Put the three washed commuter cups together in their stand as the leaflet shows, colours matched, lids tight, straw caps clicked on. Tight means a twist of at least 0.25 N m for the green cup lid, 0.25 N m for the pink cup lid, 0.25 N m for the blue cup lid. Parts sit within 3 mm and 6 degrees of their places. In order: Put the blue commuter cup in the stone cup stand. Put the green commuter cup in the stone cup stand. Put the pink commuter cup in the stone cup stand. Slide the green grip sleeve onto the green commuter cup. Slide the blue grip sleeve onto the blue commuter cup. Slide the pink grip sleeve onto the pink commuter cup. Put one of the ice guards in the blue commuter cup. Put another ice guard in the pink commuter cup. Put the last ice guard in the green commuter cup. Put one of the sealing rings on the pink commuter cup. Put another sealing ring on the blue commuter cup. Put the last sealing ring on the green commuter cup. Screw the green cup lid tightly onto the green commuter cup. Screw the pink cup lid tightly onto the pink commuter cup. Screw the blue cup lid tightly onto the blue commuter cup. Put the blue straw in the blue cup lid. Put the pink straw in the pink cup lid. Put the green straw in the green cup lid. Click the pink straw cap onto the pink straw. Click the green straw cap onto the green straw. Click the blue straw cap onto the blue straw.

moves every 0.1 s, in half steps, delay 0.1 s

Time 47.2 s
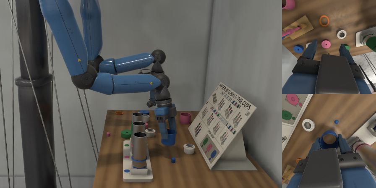C515 R531621530520597485439500420058e445556511 L523607599501600496453497412076e444560608

R463434438499498501500 L591518556493530493500
R460434438500498500500 L587518560493528493500
R459436439 L581520566494528492500
R457436441499498501500 L577524570493528490500
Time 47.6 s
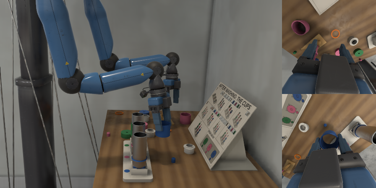C515 R522604515520597486441501419058e431559504 L546612613504599489432495427076e466556611

R456438439 L573526575493528490500
R450444437499498501500 L561532575494528489500
R444454437499496501500 L548538568494528486500
R443466438 L531542545496524487500
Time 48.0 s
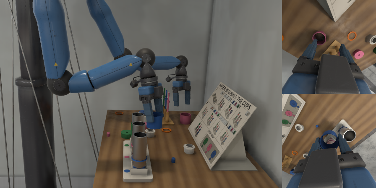C515 R513592503520597487442501418058e425560502 L559618627508598482419496442076e478550618

R446480444499498501500 L516540521497518492500
R460504458499498501500 L506526506500510494500
R477522475
R491518489
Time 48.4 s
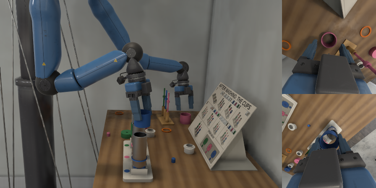C515 R501589491520597487444500417058e414559502 L564626634511597478411500454076e484546623

hold
hold
R500500500500498500500
R500500500
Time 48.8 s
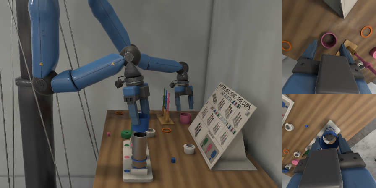C515 R500591490520597486444500417058e413559502 L564626633512597479411500454076e484546622

hold
R499502501 L500502497
R500510500 L503514494
R500520500 L504526490
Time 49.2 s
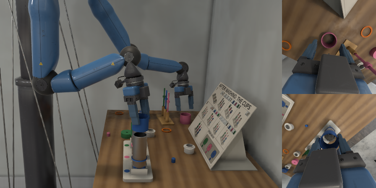C515 R500591490520597487445500417058e413559502 L564626633512597479411500454076e485546622

R500524500 L506534489
R500522500499502499500 L507538490499500499500
R500518500 L504534493
R499514501 L503524494500500500500
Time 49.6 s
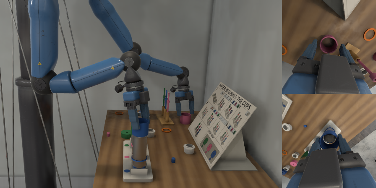C515 R500596490520597486444500417058e411559502 L565634631512597478411500454076e490543623

R499508499 L500512497
R499502499
L499500501
L499500501500500500472
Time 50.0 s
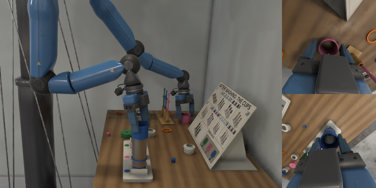C515 R500598490520597486444500417058e411559502 L566637630512597478411500454076e491542623

hold
hold
L500498500
hold
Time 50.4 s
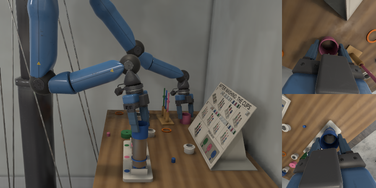C515 R500598490520597486444500417058e411559502 L566637630512597478411500454058e491542623

hold
L500498500
L500486500
L500470500
L499460499
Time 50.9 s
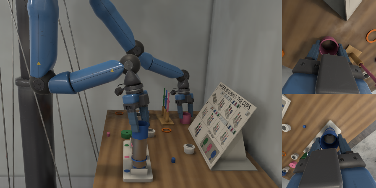C515 R500598490520597486444500417058e411559502 L566635630512597478411500454058e489544623

L499460499
L500474500
hold
hold
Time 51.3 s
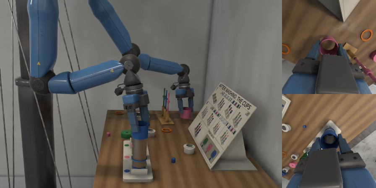C515 R500598490520597486444500417058e411559502 L565628630512597478411500454058e486546622

hold
R500520500
R500542500
R499558501
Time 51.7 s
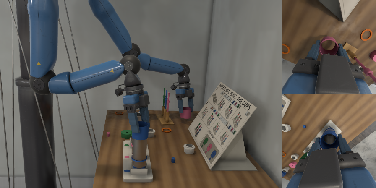C515 R501601490520597486444499417058e410559502 L566628630512597478411500454058e486545622

R499566501
R499564499
R499554499
R499534501
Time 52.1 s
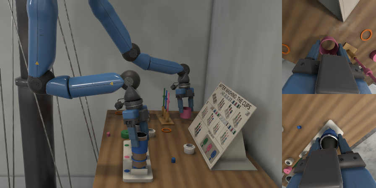C515 R500614490520597486444499417058e409559502 L566628630512597478411500454058e486545622

R499518501500498500515
R500508500
hold
hold
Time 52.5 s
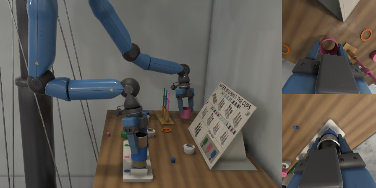C515 R500619490520597486445500417059e409559502 L566628630512597478411500454058e486545622

hold
hold
R499494501 L499496496
R493472504 L491484480501502501500
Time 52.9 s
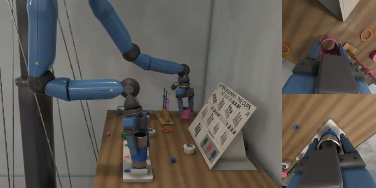C515 R501619490520597486445499417073e409559502 L566628630512597478411500454058e486546622

R489448506 L483470458
R486432509 L474458438501502504500
R483422509 L466452424501504504500
R484418496507500499500 L458452417
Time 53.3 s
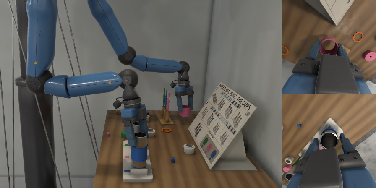C515 R498607492520597486445500417073e406559502 L561621620510597479411499455058e477551615

R487422485513500496500 L456456414500502503500
R490434482511498494500 L454462413
R494450483510498496500 L451466413
R497474489 L449468413
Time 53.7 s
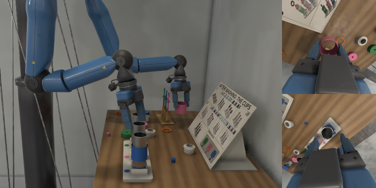C515 R495592490523597493446507416073e406559504 L553612603508598480410499456058e468555610

R499492496501500499500 L447468411499500499500
R500500500 L447470411
L447472411497498500500
L447472411
